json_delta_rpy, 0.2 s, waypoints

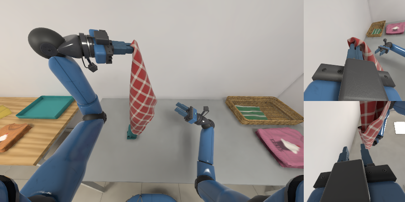R 552 -161 1155, 29 86 42, -95 32 0, 37. L 533 85 1492, 51 -84 -17, -76 -35 -55, 3. Base. Head 0 42. Camera 115 0 1601, 74 0 -67, 0 -100 0

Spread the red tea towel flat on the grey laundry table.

{"right": {"position": {"x": -0.8, "y": 0.2, "z": 0.5}}, "left": {"position": {"x": -0.4, "y": 0.5, "z": 0.3}, "rotation": {"roll": 0.7, "pitch": -0.5, "yaw": 0.2}, "grip": 0.00}, "base": {"forward": -18.4, "left": -105.7, "turn_left": 0.0}, "head": {"pan": 0.0, "tilt": 0.1}}
